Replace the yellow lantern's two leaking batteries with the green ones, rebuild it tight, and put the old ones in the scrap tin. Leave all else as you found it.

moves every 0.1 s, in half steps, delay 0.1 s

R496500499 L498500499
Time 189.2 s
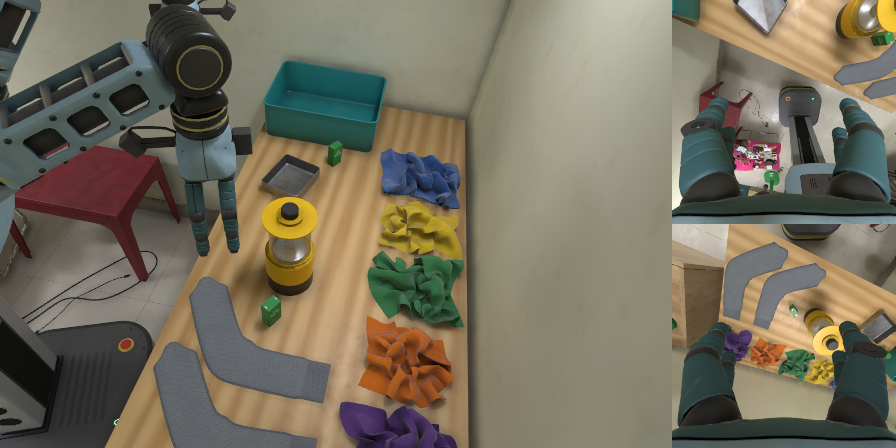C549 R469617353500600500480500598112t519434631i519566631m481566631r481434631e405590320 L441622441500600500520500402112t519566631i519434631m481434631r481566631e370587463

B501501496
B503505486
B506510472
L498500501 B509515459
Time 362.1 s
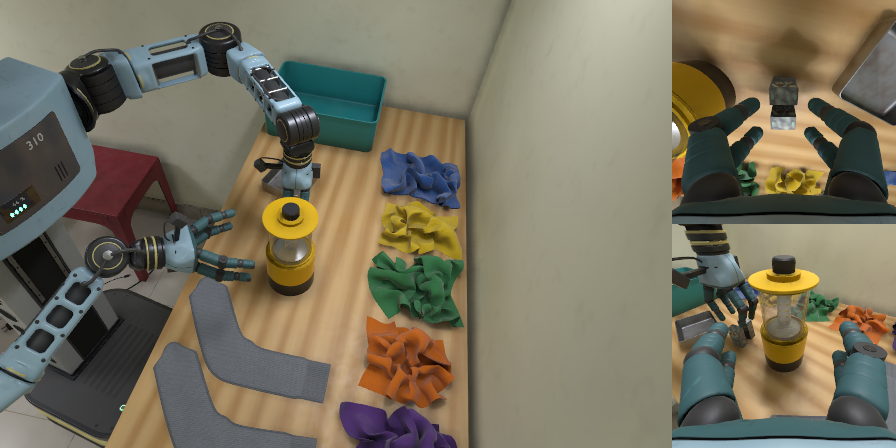C549 R465676382589526539540499408112t519434631i519566631m481566631r481434631e377678297 L492695428500600500502500600049t519533631i519467631m481467631r481532631e445635488

L500534500
L500534500
L498528499500500500500
L498518499
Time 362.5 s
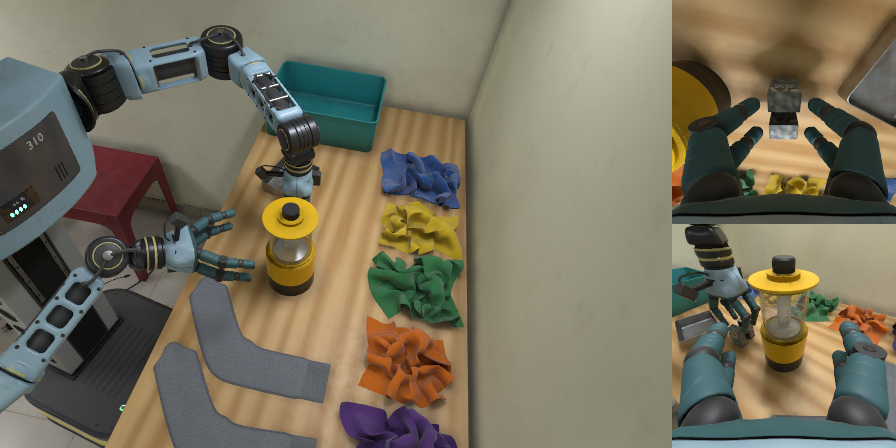C549 R465676382589526539540499408112t519434631i519566631m481566631r481434631e377678297 L492701428500600500502500600049t519533631i519467631m481467631r481532631e445637488

L498510499
hold
hold
hold
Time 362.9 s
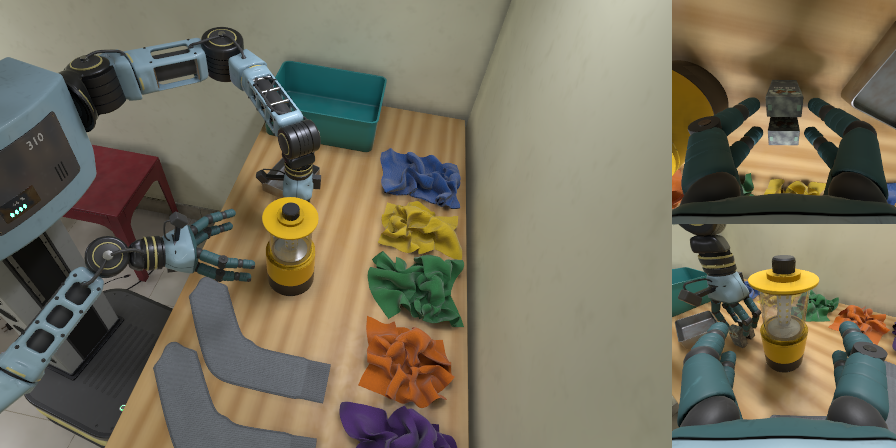C549 R465676382589526539540499408112t519434631i519566631m481566631r481434631e377678297 L492702428500600500502500600049t519533631i519467631m481467631r481532631e445638488

Lt500495500i500505500m500505500r500495500
hold
Lt500495500i500505500m500505500r500495500
Lt500495500i500505500m500505500r500495500
Lt500495500i500505500m500505500r500495500
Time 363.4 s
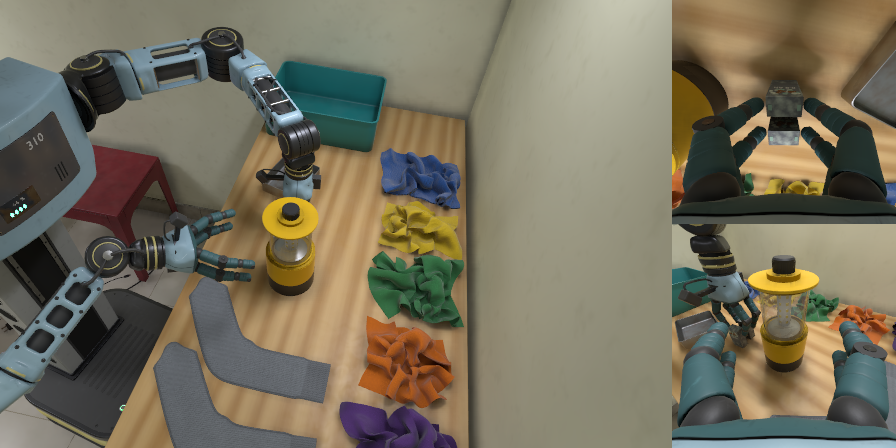C549 R465676382589526539540499408112t519434631i519566631m481566631r481434631e377678297 L492702428500600500502500600038t519527631i519472631m481473631r481527631e445638488

Lt500495500i500505500m500505500r500495500
Lt500495500i500505500m500505500r500495500
Lt500498499i500502499m500502499r500498499
Lt500493498i500512497m500511497r500489497
Lt500486495i500522492m500521492r500479492
L496498499t500482493i500527489m500527489r500473489
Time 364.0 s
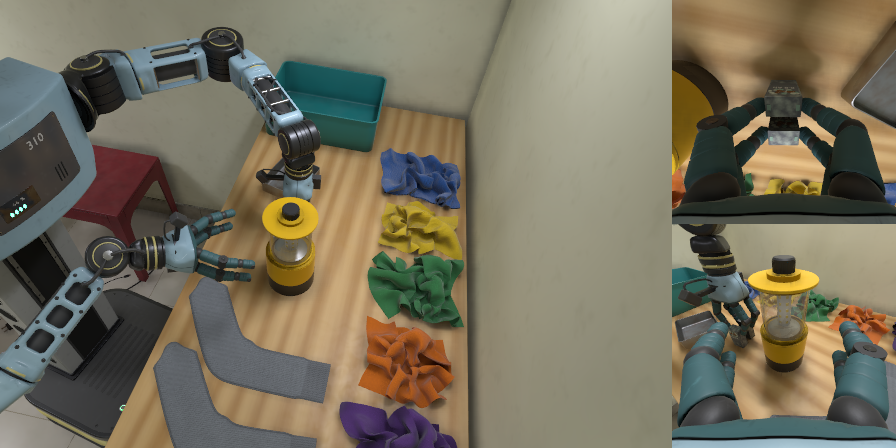C549 R465676382589526539540499408112t519434631i519566631m481566631r481434631e377678297 L492702428500600500502500600030t519523631i519476631m481477631r481523631e445638488

R498498501
Lt500484494
hold
hold
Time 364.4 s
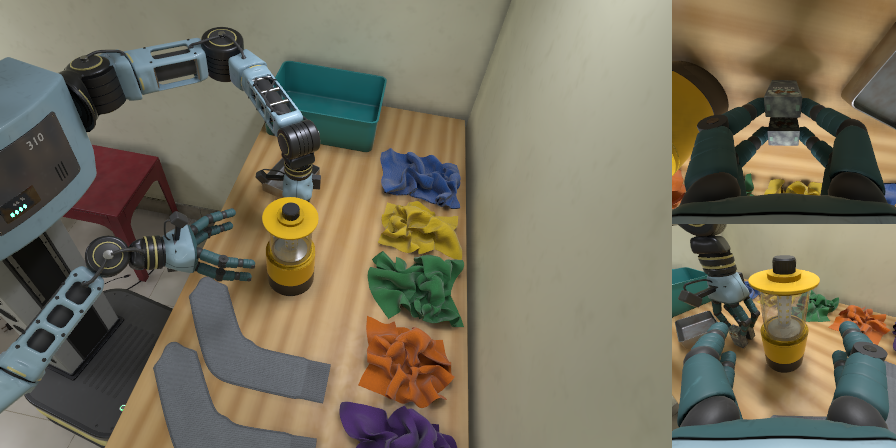C549 R465676383589526539540499408112t519434631i519566631m481566631r481434631e377678297 L492702428500600500502500600029t519522630i519477631m481477631r481522631e445638488

L498486501
L496472505
L494450521
L490434543e476478533
L484432579
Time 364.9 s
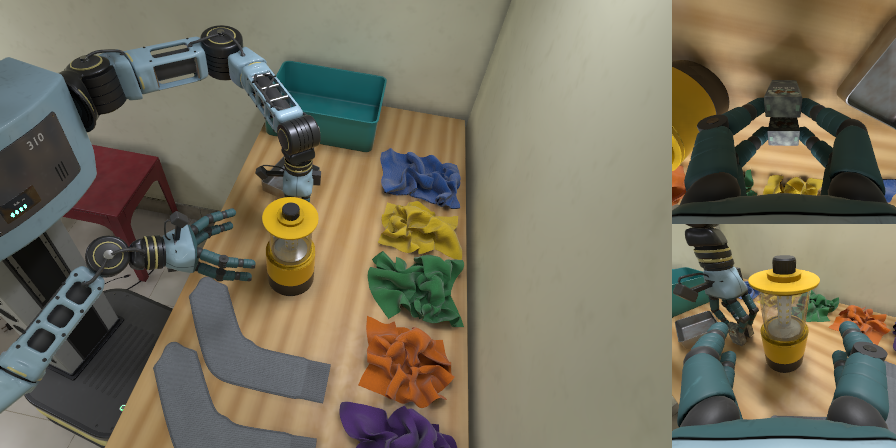C549 R465676383589526539540499408112t519434631i519566631m481566631r481434631e377678297 L492697430500600500502500600029t519522630i519477631m481477631r481522631e443636491

L479440610
L474458636
L471472646
L472488636
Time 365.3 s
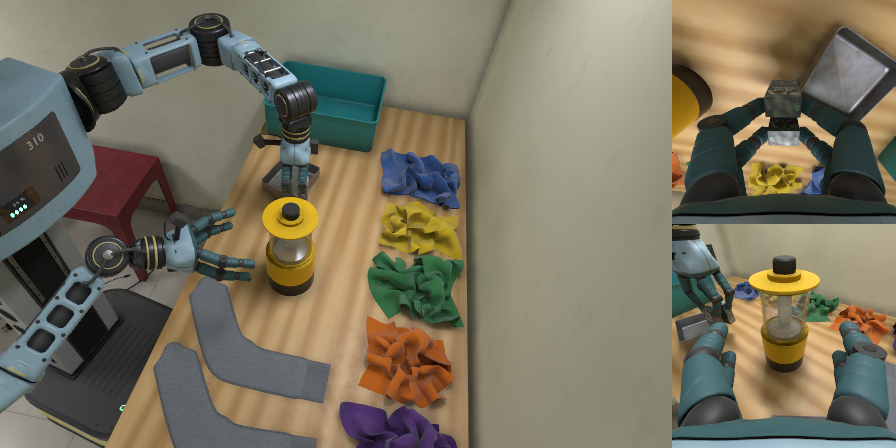C549 R465676383588526539540499409112t519434631i519566631m481566631r481434631e377678297 L489688448501600499502501600029t519522630i519477631m481477631r481522631e432636504

L474502615
L481510582
L488512551
L493508525
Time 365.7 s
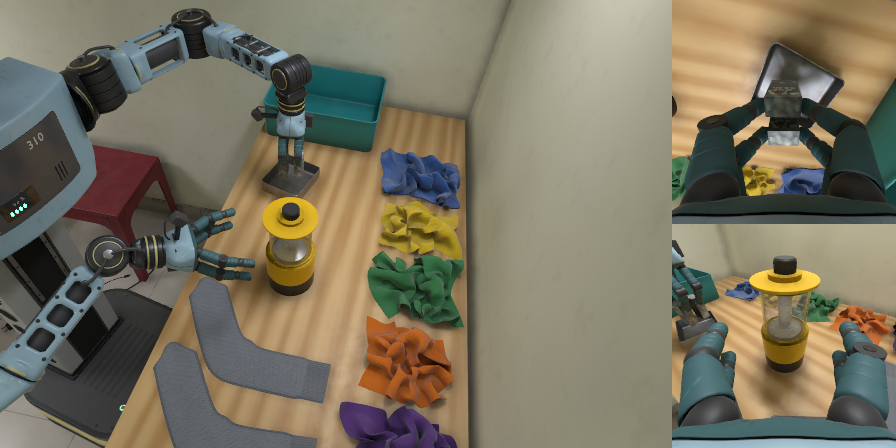C549 R465676383589526539540499408112t519434631i519566631m481566631r481434631e377678297 L485689466500600499502501600029t519522630i519477631m481477631r481522631e422638511

hold
hold
hold
hold
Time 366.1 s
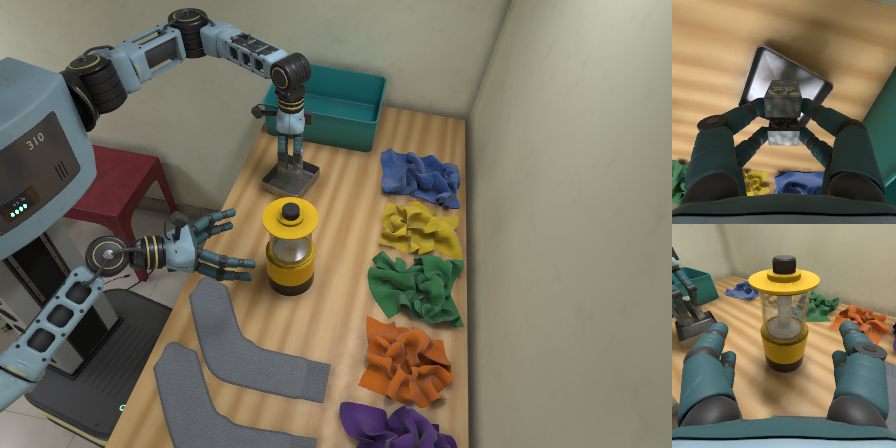C549 R465676383589526539540499408112t519434631i519566631m481566631r481434631e377678297 L485690468500600500502500600029t519522630i519477631m481477631r481522631e421639512

L496504499
L497512497
L497528497
L496540499
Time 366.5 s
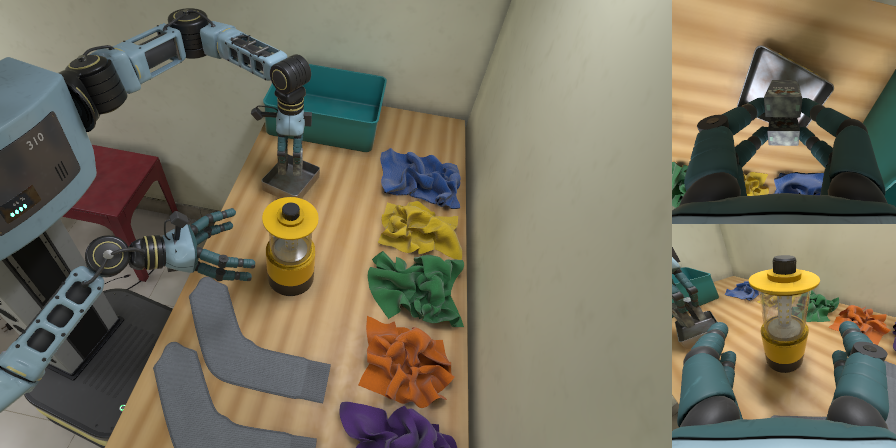C549 R465676383589526539540499408112t519434631i519566631m481566631r481434631e377678297 L485692468500600500502500600029t519522630i519477631m481477631r481522631e421639512

L498546499
L496542499
L496530499
L496518499
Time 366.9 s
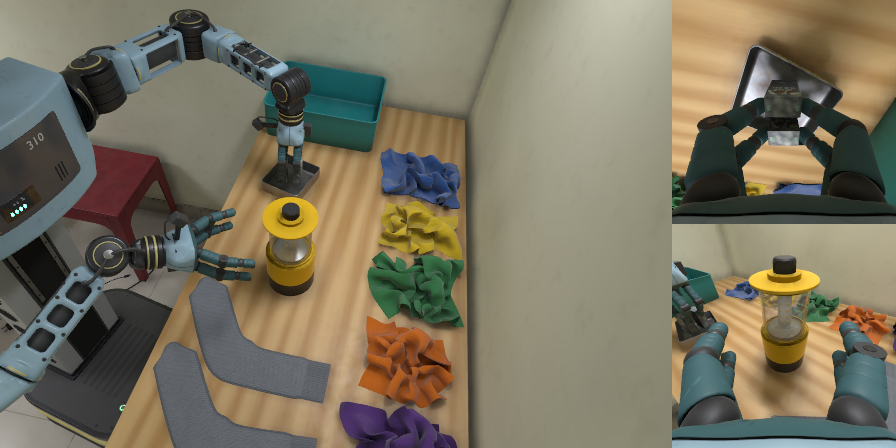C549 R465676383589526539540499408112t519434631i519566631m481566631r481434631e377678297 L485700468500600500502500600029t519522630i519477631m481477631r481522631e422640511

hold
L498502499
hold
hold
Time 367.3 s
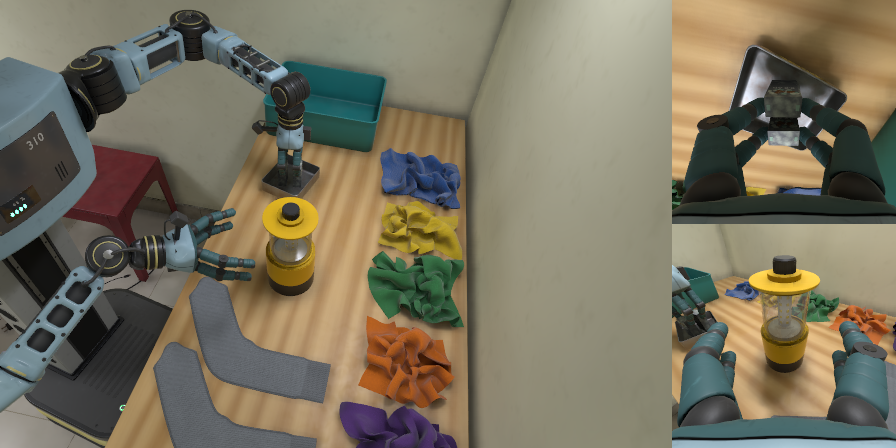C549 R465676383589526539540499408112t519434631i519566631m481566631r481434631e377678297 L485701468500600500502500600029t519522630i519477631m481477631r481522631e421640512

hold
Lt500492498i500514496m500513496r500487496
Lt500501500i500501500m500501500r500501500
Lt500502500i500498500m500498500r500502500
Lt500504500i500496500m500496500r500504500
Lt500510500i500490500m500490500r500510500
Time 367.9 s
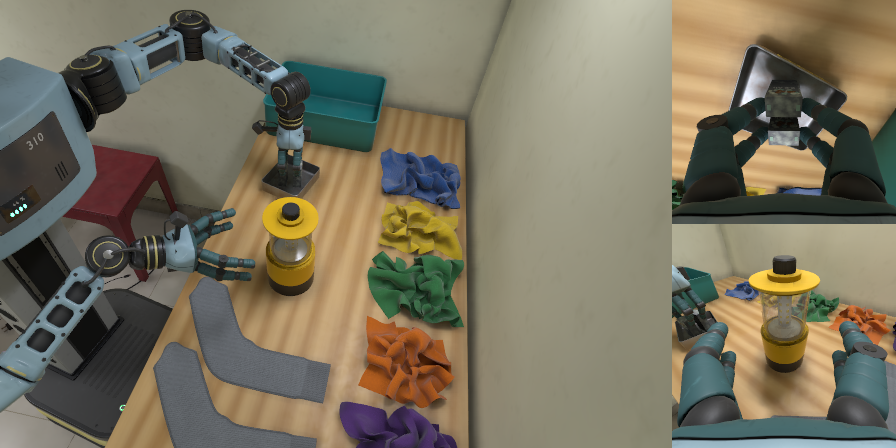C549 R465676383589526539540499408112t519434631i519566631m481566631r481434631e377678297 L485701468500600500502500600033t519524631i519475631m481475631r481525631e421640512

Lt500520500i500482500m500481500r500519500
Lt500516500i500485500m500484500r500516500
Lt500509500m500490500r500510500
hold
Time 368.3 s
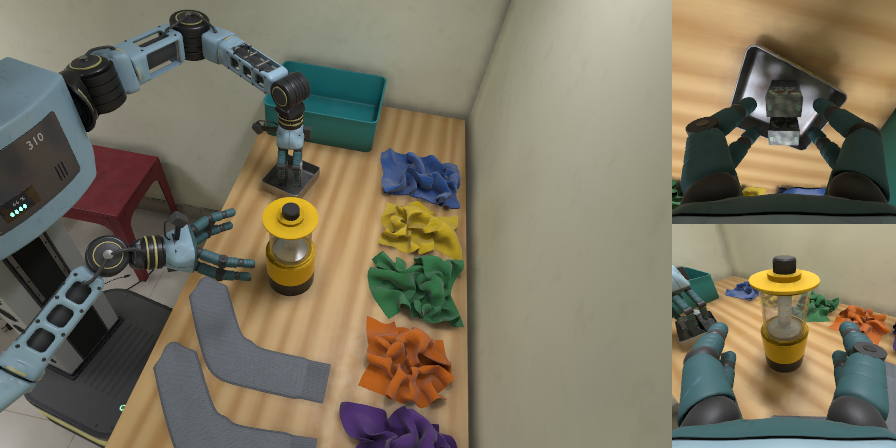C549 R465676383589526539540499408112t519434631i519566631m481566631r481434631e377678297 L485701468500600500502500600066t519542631i519460631m481459631r481541631e421640512

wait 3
L499496498
L499490498
L496472499
L492448500
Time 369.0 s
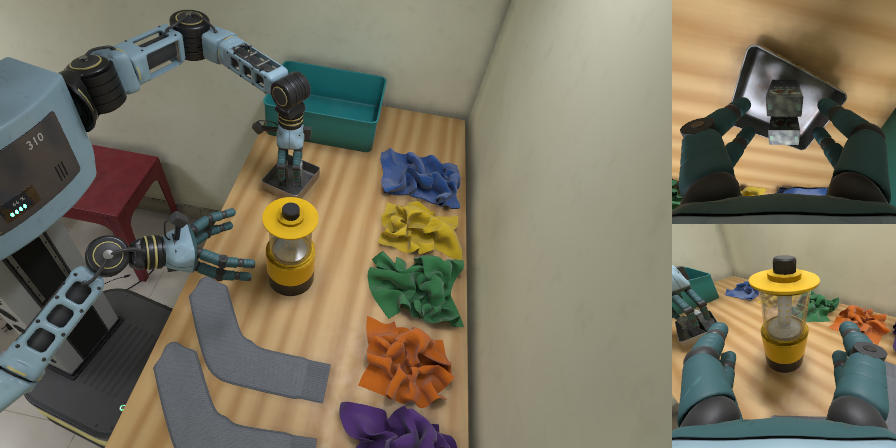C549 R465676383589526539540499408112t519434631i519566631m481566631r481434631e377678297 L485700468500600500502500600069t519543631i519457631m481458631r481542631e422640511

L484422499
L475406499
L469398500
L465402500
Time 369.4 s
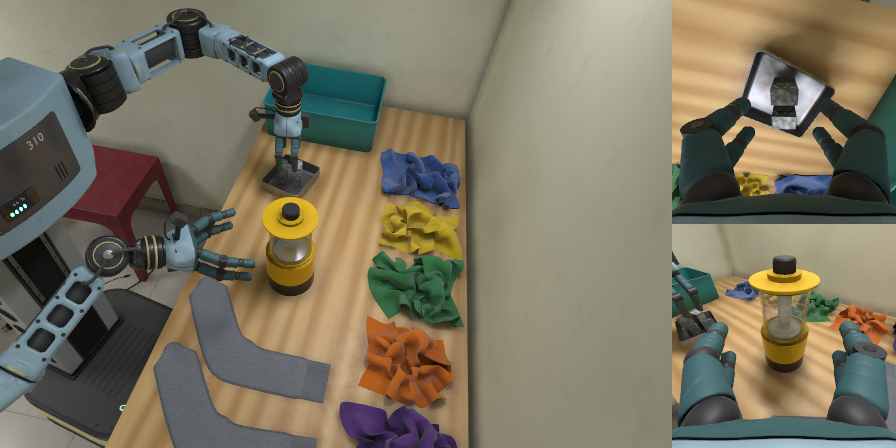C549 R465676383589526539540499408112t519434631i519566631m481566631r481434631e377678297 L483688468501600500502500600069t519543631i519457631m481458631r481542631e419639513

L469418500
L475442501
L484464499
hold
